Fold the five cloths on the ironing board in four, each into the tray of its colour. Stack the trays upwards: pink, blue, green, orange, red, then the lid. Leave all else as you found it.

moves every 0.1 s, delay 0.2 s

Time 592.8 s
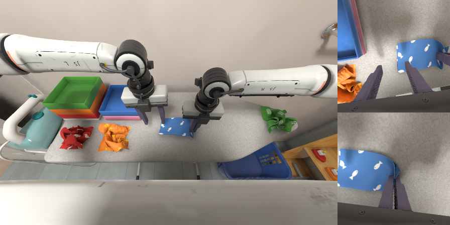C555 R530622307493600501600507498005e607543291 L489607308508600500600492500059e410532296 E500555

R501498500500500515500 L508508502500503502500
R500498499500500515500 L508509502500503502500
R500498500500500516500 L509510502500503502500
R501498501500500516500 L510511502
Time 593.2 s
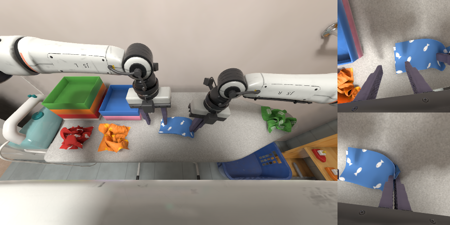C555 R530621306471596500596529498004e619546281 L492611309506600500600494495056e415534298 E500555

R501498500500500515500 L510512502500502502500
R500498500500500514500 L509512502
R500499500500500512500 L508510501501502501500
R500499500500500507500 L505506501501501501500
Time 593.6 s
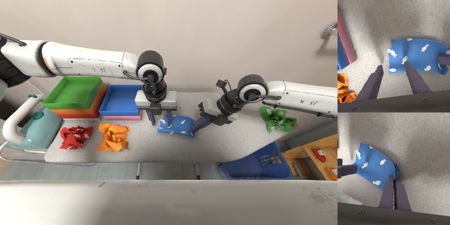C555 R530620306450587500587550498004e627549270 L497616310503600499600497492056e421536301 E500555

hold
hold
hold
hold
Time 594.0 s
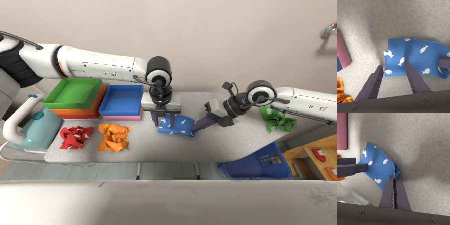C555 R530620306445583500583555498004e629550267 L498617310502600500600498491056e423537301 E500555

R501500500500498499500
R502501500500496499500
R502501500500495499500
R502501499500494499500
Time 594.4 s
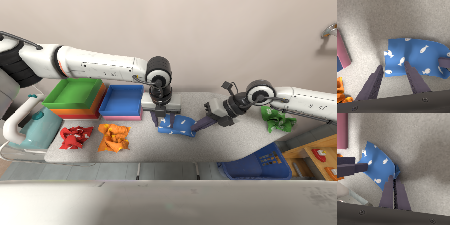C555 R530620306446584498584554502004e629550267 L498617310502600500600498491056e423537301 E500555

R502500499500494499500
R503500499500494499500
R503501499500495500500
R502501500500496500500
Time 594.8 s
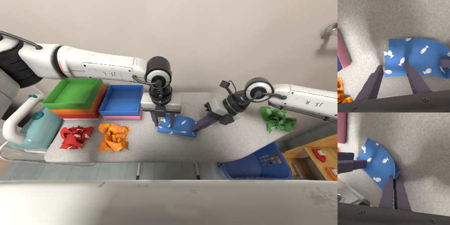C555 R531620306447585493584553508004e628550269 L498617310502600500600498491056e423537301 E500555

hold
R500500500500499499500
hold
hold
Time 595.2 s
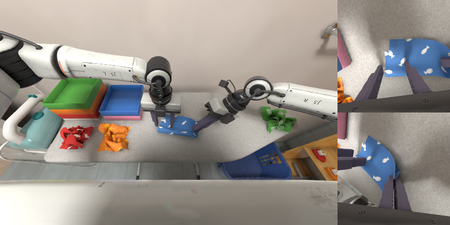C555 R532620306448585491584553512004e628550269 L498617310502600500600498491056e423537301 E500555

L502501506500506500500
L503501512499512500503
L503502512499513500500
L502504508500512500500
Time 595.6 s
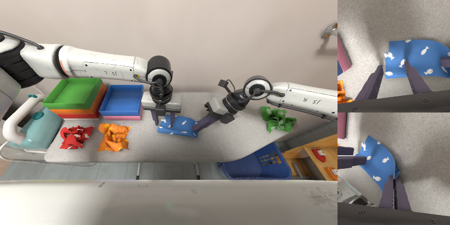C555 R532620306448585491584552512004e627550269 L499617314502600499598498480056e424537302 E500555

L501508504501508500500
L500511501
L500508500
L500503500500500500500
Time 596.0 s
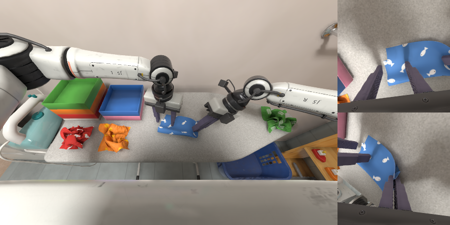C555 R532620306448585491584552512004e627550269 L499621315502600499596498471059e425539302 E500555

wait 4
L500501500
L500502500
L500503500
L500504500
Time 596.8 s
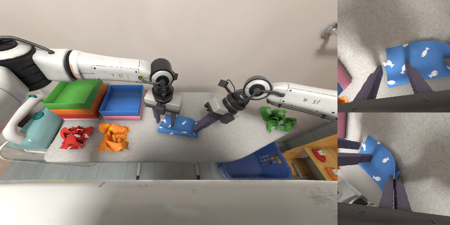C555 R532620306448585491584552512004e627550270 L499622315502600499596498471059e425540302 E500555

L500504500
L500505500
hold
hold
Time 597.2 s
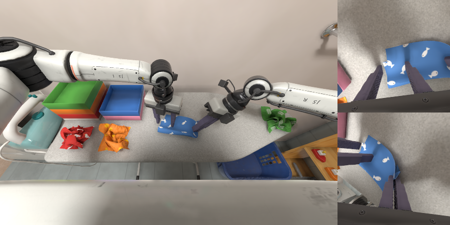C555 R532620306448585491584552512004e628550270 L499622315502600499596498471058e425540302 E500555

L500504498500499501500
L499503496500497501500
L499503493499495501500
L499503491499494501500
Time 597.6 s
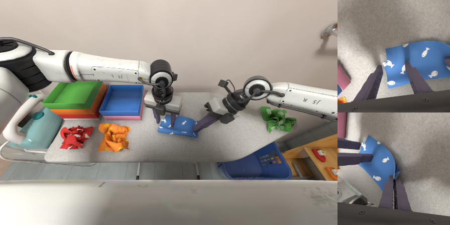C555 R532620306448585491584552512004e627550270 L499622315502600500596498473058e425540302 E500555

L498503490499495501500
L498503491499495501500
L498503491499495501500
L498503491499495501500
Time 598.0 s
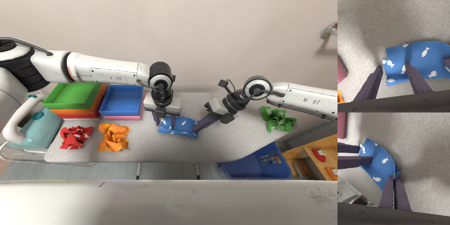C555 R532620306448585491584552512004e627550270 L499622312503600500598497481059e424540302 E500555

L498503492
L498503495499499501500
hold
hold
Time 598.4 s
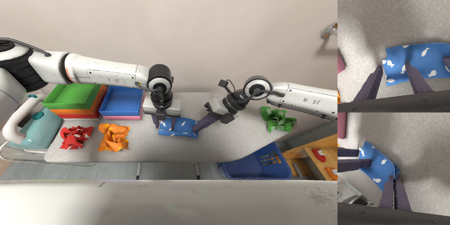C555 R532620306448585491584552512004e627550270 L499622310503600500599497486059e424540301 E500555

hold
L498498498
L496496494
L496496490
L497498486
L498500484
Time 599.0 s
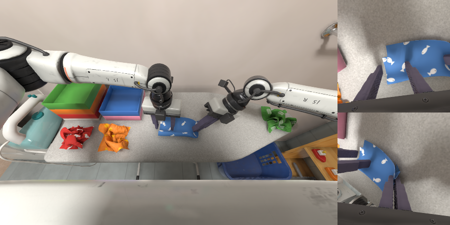C555 R532620306448585491584552512004e627550269 L498621308502600499599498486059e423539301 E500555

L499500485
L499495491
L499491497
L500488500
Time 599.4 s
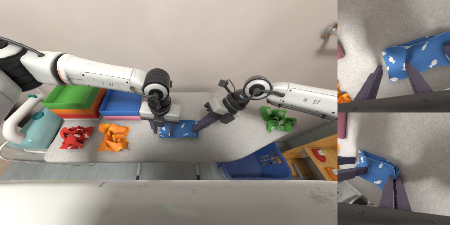C555 R532620306448585491584552512004e627550270 L497620302502600499599498486059e422539301 E500555

L501488502
L501493506
L502499510
L502501512
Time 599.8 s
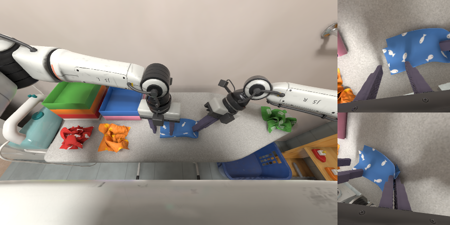C555 R532620306448585491584552512004e627550270 L497615303502600499599498486059e422537301 E500555

L502502512
L502501508
hold
L500500500
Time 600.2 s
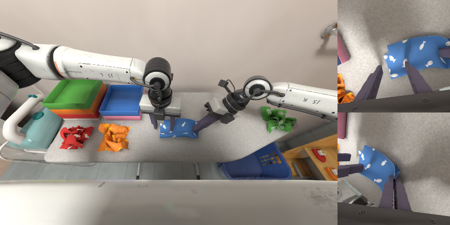C555 R532620306448585491584552512004e627550269 L498616307502600499599498486059e423537301 E500555

hold
hold
hold
L502505500500494500500
